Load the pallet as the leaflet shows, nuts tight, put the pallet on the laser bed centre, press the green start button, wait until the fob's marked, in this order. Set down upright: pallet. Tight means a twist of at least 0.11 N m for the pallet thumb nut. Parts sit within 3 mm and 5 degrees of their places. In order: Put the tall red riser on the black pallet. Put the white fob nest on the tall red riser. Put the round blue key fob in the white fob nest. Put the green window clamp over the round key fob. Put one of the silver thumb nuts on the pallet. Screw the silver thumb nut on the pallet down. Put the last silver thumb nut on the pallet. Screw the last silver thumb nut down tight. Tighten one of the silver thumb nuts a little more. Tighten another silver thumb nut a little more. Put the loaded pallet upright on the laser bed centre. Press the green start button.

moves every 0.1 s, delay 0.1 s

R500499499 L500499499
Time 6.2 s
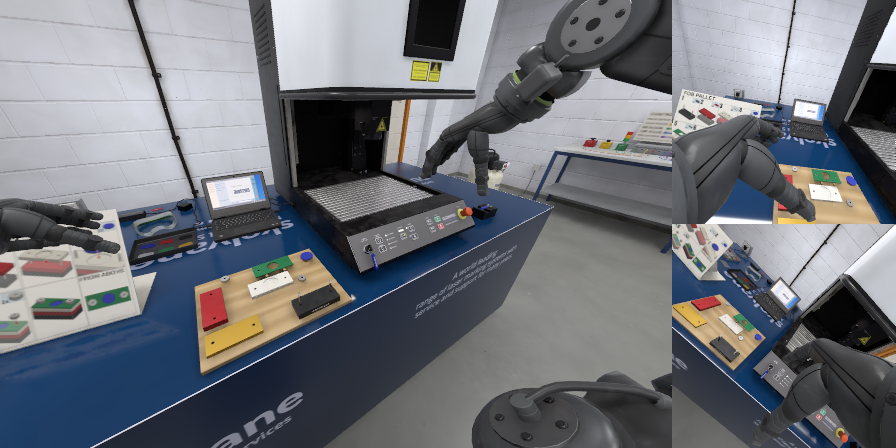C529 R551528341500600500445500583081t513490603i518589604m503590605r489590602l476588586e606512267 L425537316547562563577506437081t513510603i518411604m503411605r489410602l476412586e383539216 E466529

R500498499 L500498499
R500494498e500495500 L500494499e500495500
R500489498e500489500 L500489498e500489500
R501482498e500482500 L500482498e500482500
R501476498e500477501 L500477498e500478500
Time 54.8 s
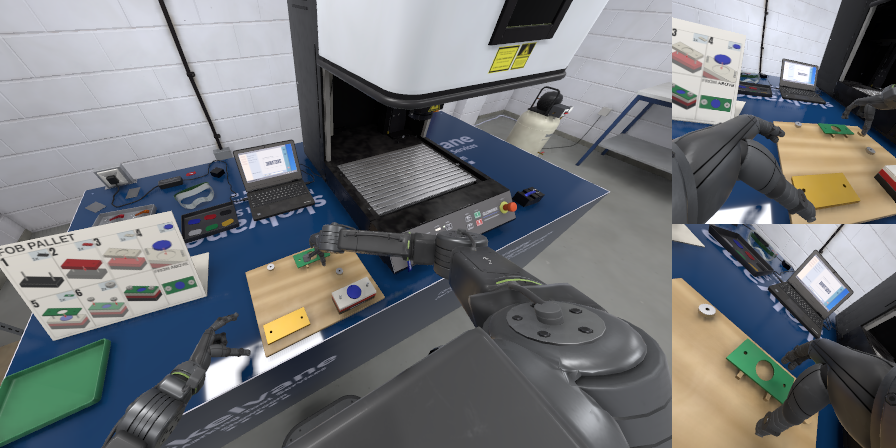C547 R487659368500600499457501590074t512496604i520583605m506582605r492534555l482533550e566596321 L443648298565561544556500417081t513511603i520411604m505411605r491466556l482468550e407608189 E474547

R487505513
hold
hold
hold
hold
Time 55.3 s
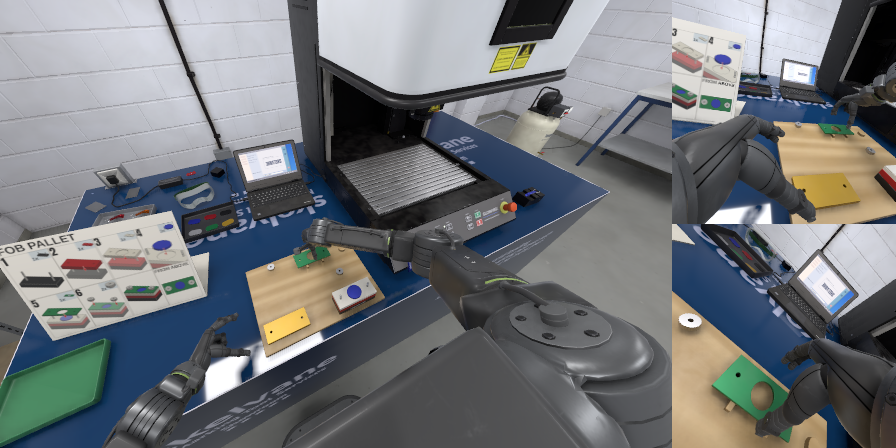C547 R481662375500600500457500590074t512496604i520583605m506582605r492534555l482533550e557597322 L444648298566561544556500417081t513511603i520411604m505411605r491466556l482468550e408608188 E474547

hold
hold
R501509499
R501517499
R501521499
R501519500
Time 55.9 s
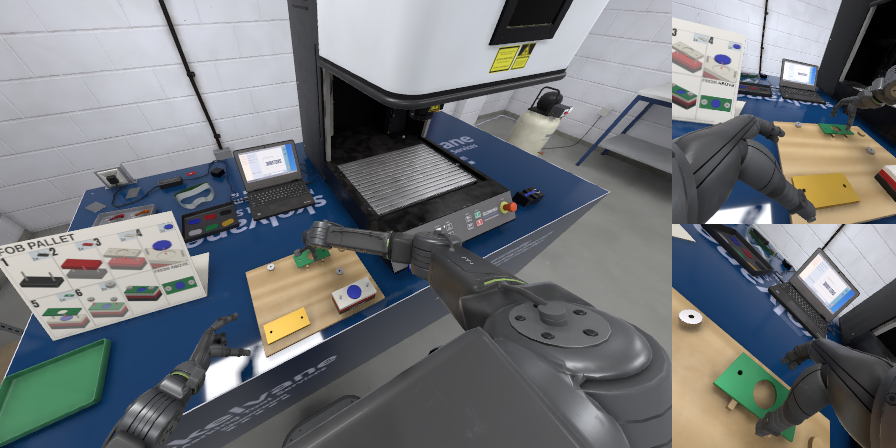C547 R481665375500600500457500590074t512496604i520583605m506582605r492534555l482533550e556598321 L444648298566561544556500417081t513511603i520411604m505411605r491466556l482468550e407608189 E474547

R501516499
R501514499
R501509499
R501504499
hold
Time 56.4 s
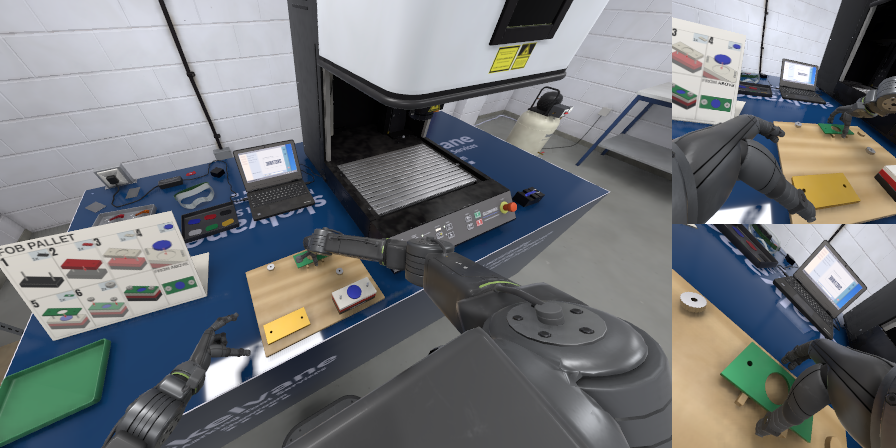C547 R481672375500600500457500590074t512496604i520583605m506582605r492534555l482533550e553601319 L444648298566561544556500417081t513511603i520411604m505411605r491466556l482468550e407608189 E474547

Rt500503500i500498500m500497500
Rt500509500i500492500m500491500
Rt500512500i500489500m500488500
Rt500502500i500499500m500499500
Rt500507500i500497500m500496500r500500499l500500499
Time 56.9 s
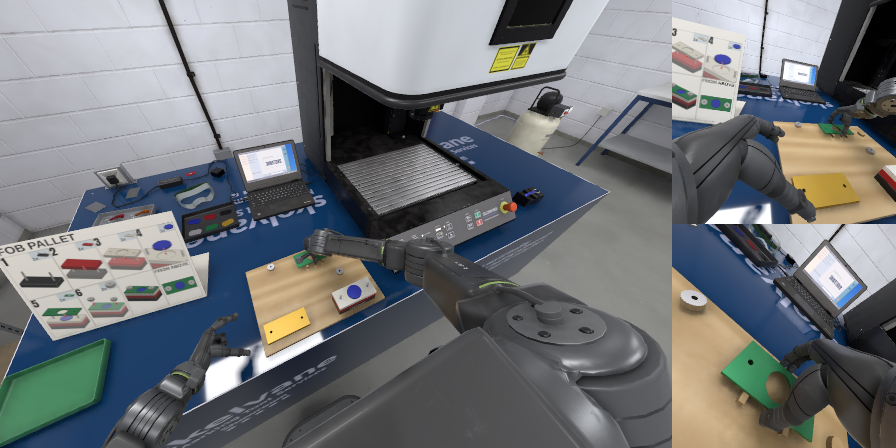C547 R481672375500600500457500590056t513505605i520574606m506573605r492534555l482533550e553601319 L444648298566561544556500417081t513511603i520411604m505411605r491466556l482468550e407608189 E474547

Rt501514499i499495500m500494499r500500497l501500498
Rt501520499i499490500m500490499
Rt501517499m500491499l501500498
Rt500518498i500490499m499488498r500500498l501500498
Rr500500498
Rr500500498l500500498
Rm500490499r500500498l500500498
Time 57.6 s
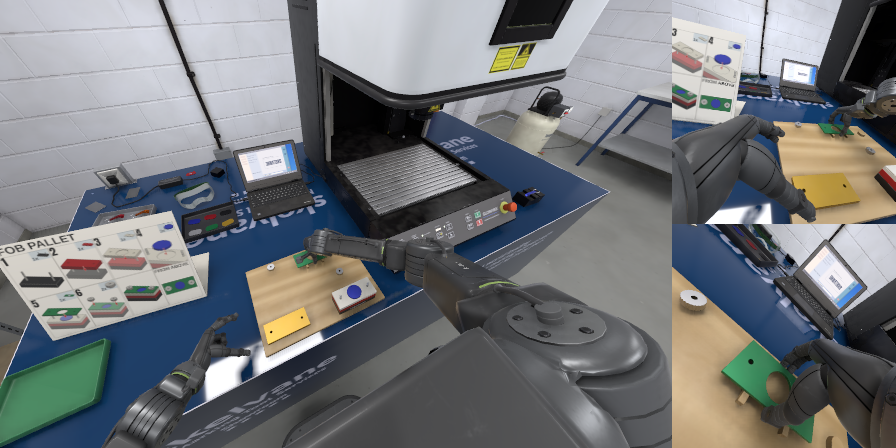C547 R482672375500600500457500590053t512507605i520572605m505572605r492534551l483533547e553601319 L444648298566561544556500417081t513511603i520411604m505411605r491466556l482468550e407608189 E474547

R500498499
R500493499t501519498r500500498l500500498
R501486498
R506477494
R513471486e526489505
R523472476i499492500r500501499l500501499
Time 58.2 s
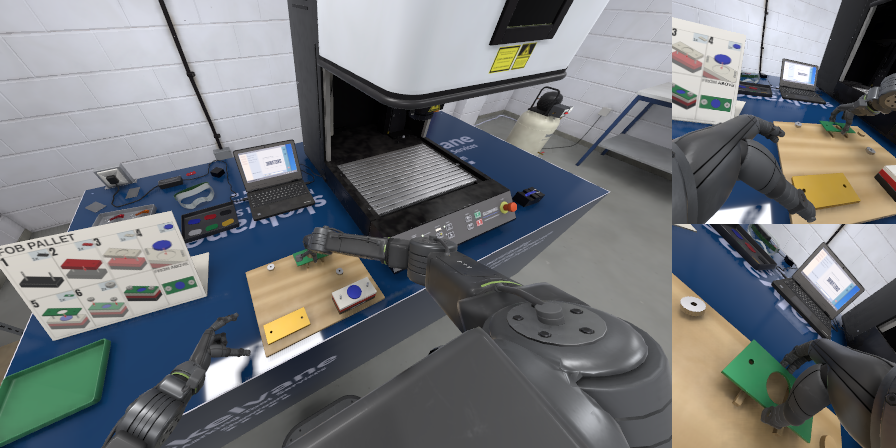C547 R482668374500600500457500590053t512507605i520572605m505572605r492534549l482533544e556600320 L444648298566561544556500417081t513511603i520411604m505411605r491466556l482468550e408608188 E474547

R531476467
R536480461
R538482458
R538483458r499501499l500501500
R537485458
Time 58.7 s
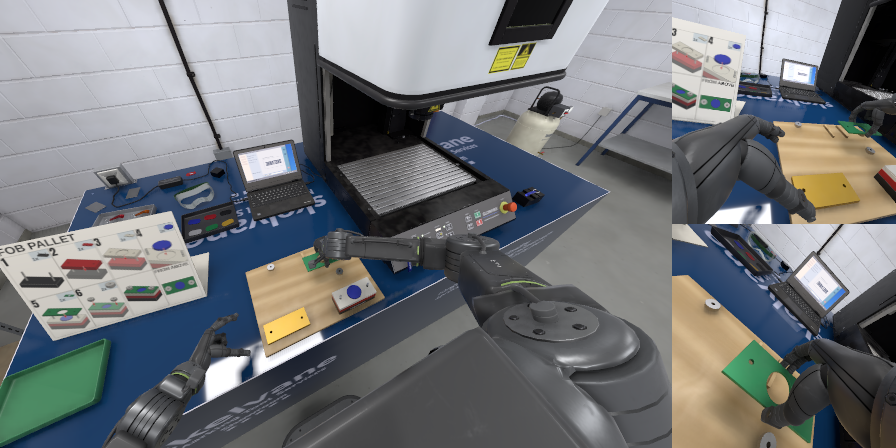C547 R494658361500600501457499590053t512507605i520573605m505572605r492534548l482534543e575596317 L443648298566561544556500417081t513511603i520411604m505411605r491466556l482468550e407608189 E474547

R538489458e541483486
R538494458e539482485
R536498460e534483485
R532502464
R525505472
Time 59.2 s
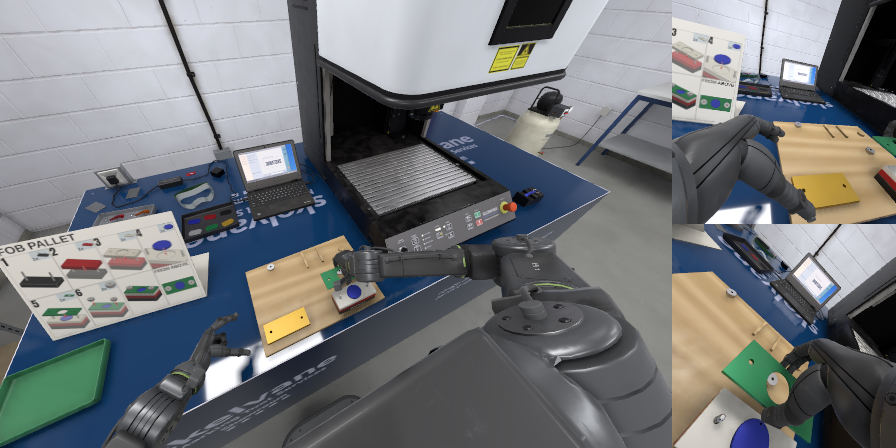C547 R511653343500600501457499590053t512507605i520573605m505572605r491535547l482535543e593589311 L443648298566561544556500417081t513511603i520411604m505411605r491466556l482468550e407608189 E474547

R518508479
R510506488
R504503494
hold
hold
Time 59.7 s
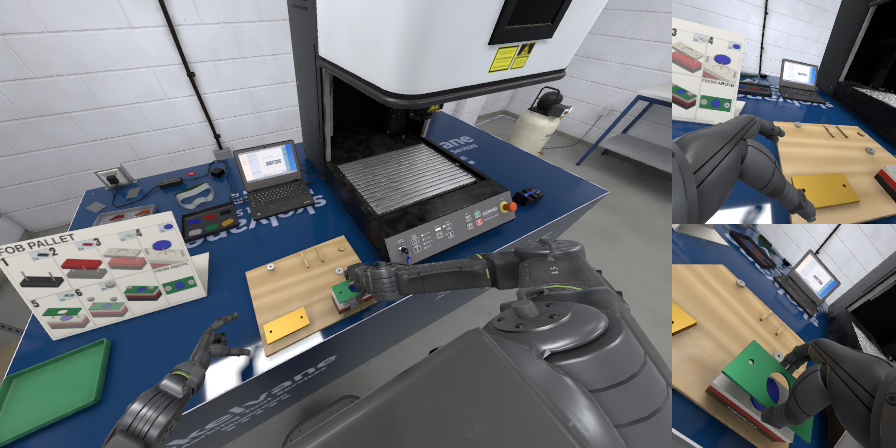C547 R518656334500600500457500590053t512507605i520573605m505572605r491535547l482535543e600586307 L443648299566561544556500417081t513511603i520411604m505411605r491466556l482468550e407608189 E474547

R501501499500499500500
R501503499500498500500
R501505499500498500500
R501506499
R500506499
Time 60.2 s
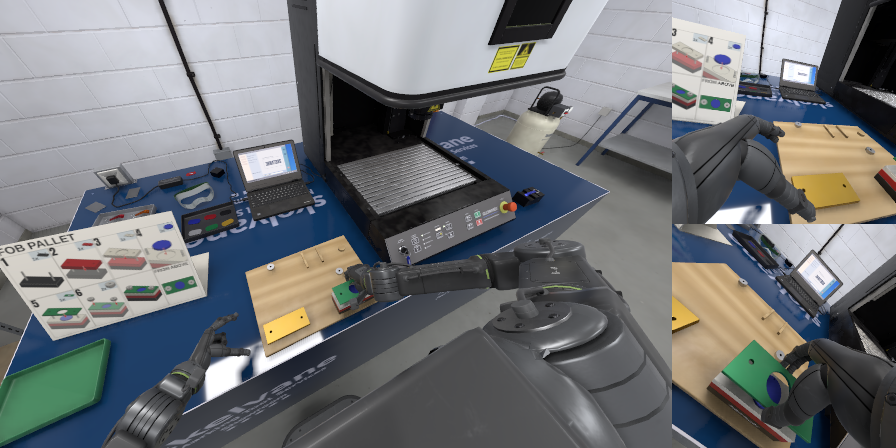C547 R518657334500600500455500589053t512507605i520573605m505572605r491535547l482535543e600586306 L443648298566561544556500417081t513511603i520411604m505411605r491466556l482468550e407608189 E474547

R500507499
R500509499
R501512499
R501509499
hold
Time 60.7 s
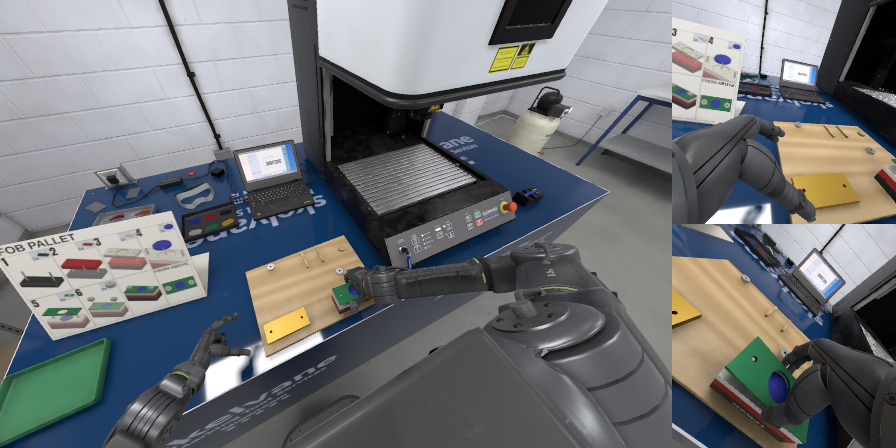C547 R518661334500600500455500589053t513507605i520573605m505572605r491535547l482535543e599588306 L443648299566561544556500417081t513511603i520411604m505411605r491466556l482468550e407608189 E474547

hold
Rt499515498i500492500m500491499r500501500l500501499
Rt499511499i500494500m500493499
Rt499505499i500497500m500496499r500501499
Rt500502500i500499500m500499500r500499500l500499500
Rt500501500i500501500m500501500r500499500l500499501
Rt500500501i500502500m500502500
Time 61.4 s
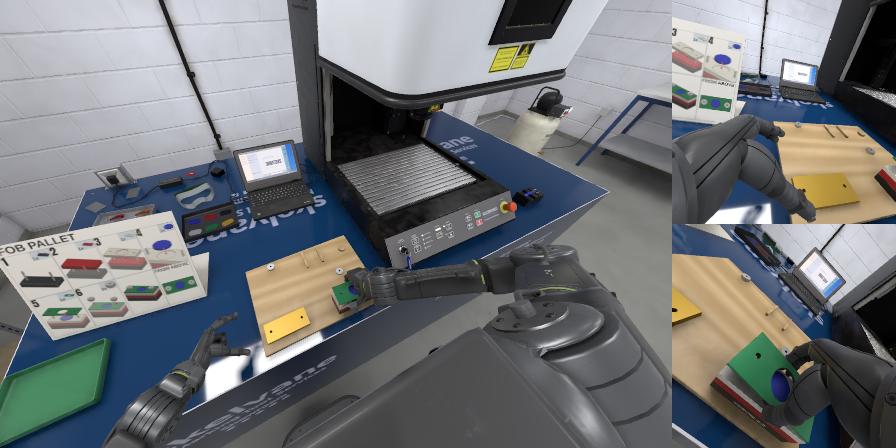C547 R518662335500600500455500589049t513508604i520570605m505570605r491536547l481535542e599589306 L443648299566561544556500417081t513511603i520411604m505411605r491466556l482468550e407608189 E474547

Rt500499500i500503500m500503500
Rt500498500i500503500m500504500
Rt500494499i500505500m500506500r500500501l501500501
Rt500492500i500507500m500508500r500500503l500500502
Rt500493500i500506500r500499503l500500503
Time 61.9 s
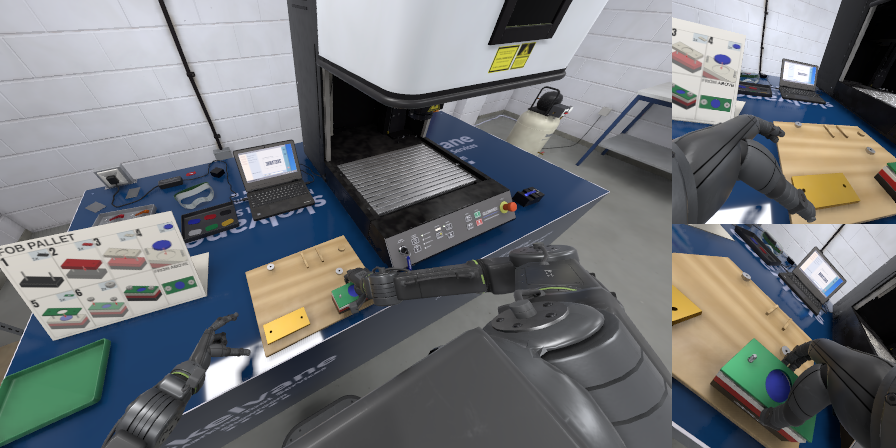C547 R518662334500600500455500589059t513504604i520576605m505575605r491535548l481535544e599589306 L443648298566561544556500417081t513511603i520411604m505411605r491466556l482468550e407608189 E474547

Ri500503500r500499506l500499503
Rr500499504l501498504
R500497499r500500504
R500495499r500500502l501499502
R500493499r500500502l501500502
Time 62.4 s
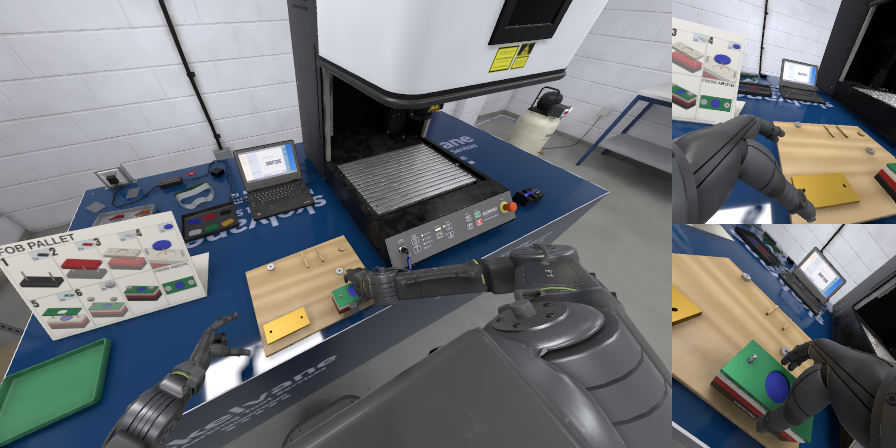C547 R518662334500600500455500589070t513498605i520580605m505580605r492534554l482533549e599589306 L443648298566561544556500417081t513511603i520411604m505411605r491466556l482468550e407608189 E474547

R500493499l500500501
R500495499
hold
hold
hold
R498489500t500506500i500494500m500494500
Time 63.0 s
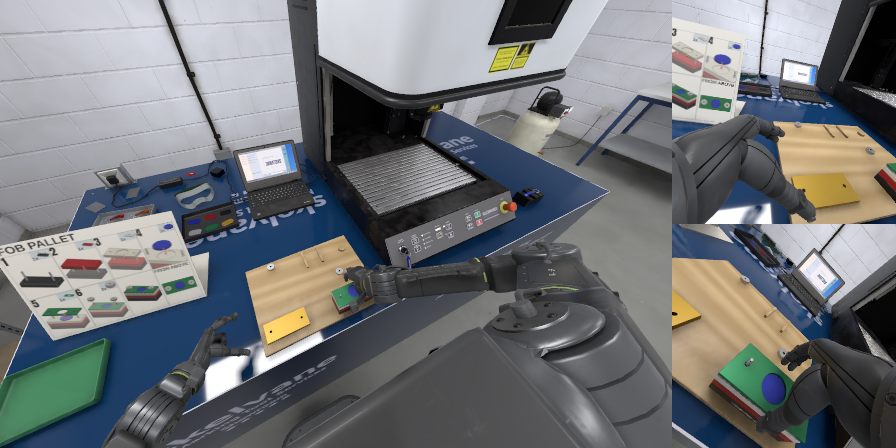C547 R518660334500600500455500589070t513498605i520580605m505580605r492534555l482532550e599588306 L443648298566561544556500417081t513511603i520411604m505411605r491466556l482468550e407608189 E474547

R495480501500498500500t500511500i500488500m500488500 L502500500t500497501i500505501m500503500
R487479505500492500500t500512500i500488500m500488500 L511503504500501500500t500495501i500507501m500505500
R478486508500485500500t500504500i500499500m500499500 L523506510500502499500m500505500
R471493511500481500500t500506500i500498500m500498500r500500499 L535509516501503499500t500495501m500505500
R467497512500479500500t500501500i500497500m500498500r501500500 L542511520501503498500t500493501i500503500l500499499
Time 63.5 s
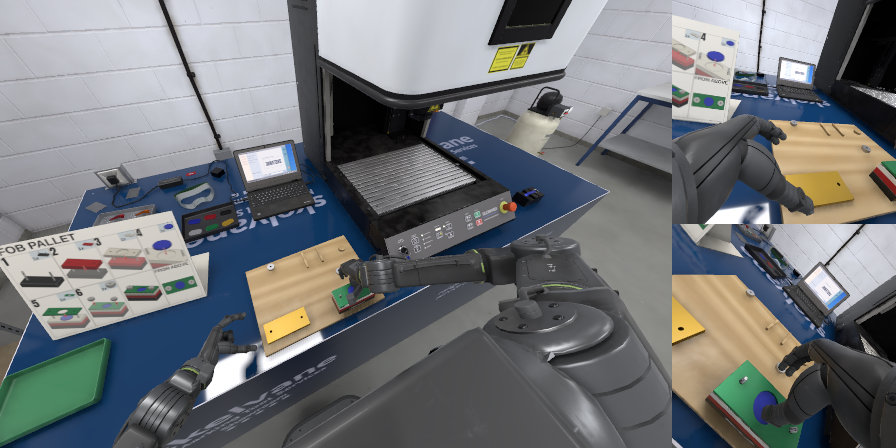C547 R513653337500600500445500583049t513509605i520570605m505571605r492534555l482532550e598586308 L448649301567561543554500416076t513506604i520418605m505415605r491466556l482468550e409610191 E474547

R465499512500478501500t500504500m500495500r500500501e477502518 L545512521501503498500t500480502i500509501m500509500r500500498l501499498
R464500513500479501500t500503500i500498500m500498500r500500501 L546512521501503498500t500496500i500502500m500502500r500500499l501500500
R460502514500485501500t500511499i500496500m500496500r500500498l501501499 L546512521501503499500t500504499i500497500m500499500r500500501
R455504516500492500500t500501500i500499500m500499500r500500499l501500500 L545512521501503499500r500500501l500500501
R449506518t500507499i500495500m500495500r500500499l500500499 L545512521501503499500t500506499
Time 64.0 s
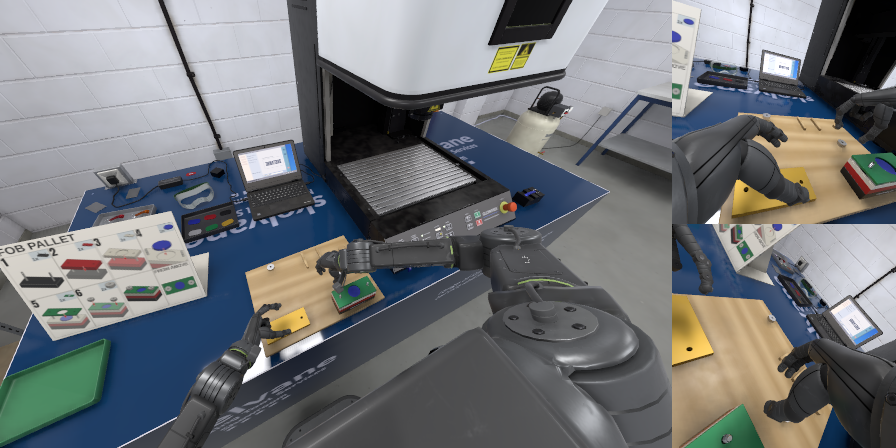C547 R496654343500600500423500564036t513517604i520565605m505566605r492534555l482533549e587588316 L469655311570559541550500414066t513499605i520420606m505419605r492466555l483467550e423621201 E474547

R446507520t499496500i500501500m500501500r500500501l500500501 L545512521501503498500
R444508520m500501500 L545512521501503498500
R443508520 L545512521501503498500
R443509520e439507507 L544512520501503499500
R443509520t500499500e437504505 L542511519501503499500
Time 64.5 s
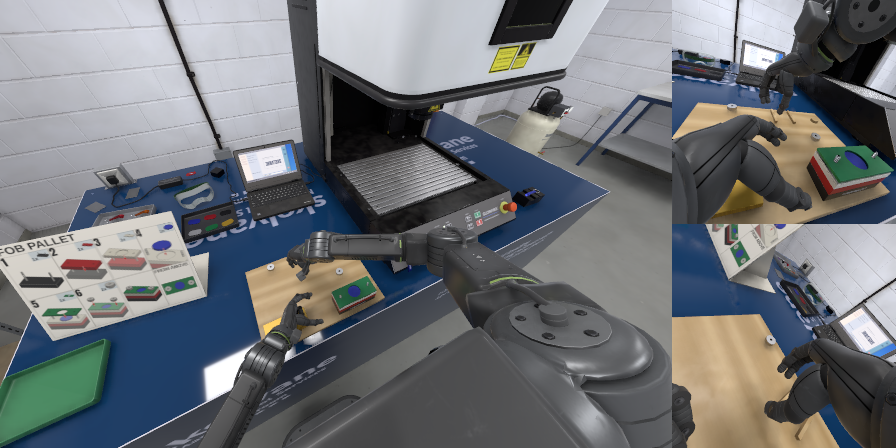C547 R472658352501600499422501563039t512514604i520565605m505566605r492534555l482533550e564595322 L489661320574556538546499411071t513502604i520418606m505418605r492466556l482467550e439628212 E474547

R443508521e435501501 L534510515
R445508519e435499496 L525510511500502499500
R454506516 L519509508
R465505511 L516510506
R480502506 L515510505
